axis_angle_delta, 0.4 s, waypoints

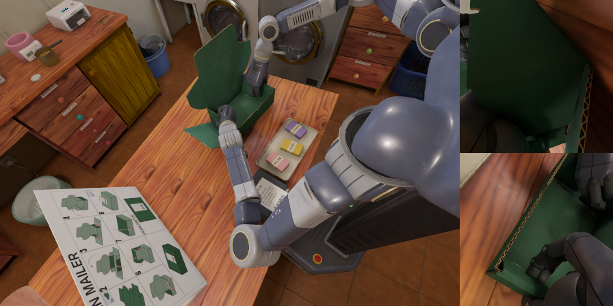R 515 -104 874, 0 -30 -95, 0 95 -30, 20, tips 15 31 123, 24 65 125, 6 67 123, -10 42 58, -22 41 53. L 567 115 860, 84 5 -53, -7 100 0, 0, tips 14 -37 124, 23 -49 125, 6 -50 125, -10 -43 56, -22 -42 51. Base. Camera 121 453 1550, 39 -31 -87, -75 -65 -10

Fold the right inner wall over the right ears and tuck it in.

right position: 0.0 -0.4 -0.3; rotation: 0.99 0.16 0.02 1.9; gripper: 0.4; thumb: 0.3 2.5 -1.0; index: -0.2 -1.4 -0.4; middle: 0.0 -0.8 -0.2; ring: 0.0 0.0 0.1; little: 0.0 0.0 0.0
left position: 0.0 0.1 -1.5; rotation: 0.17 -0.98 -0.12 3.8; gripper: 0.0; thumb: 0.4 -2.3 -1.0; index: -0.3 1.0 -0.5; middle: -0.2 1.2 -0.7; ring: 0.0 0.1 0.0; little: 0.1 0.0 0.0
base: 0.0 0.0 0.0
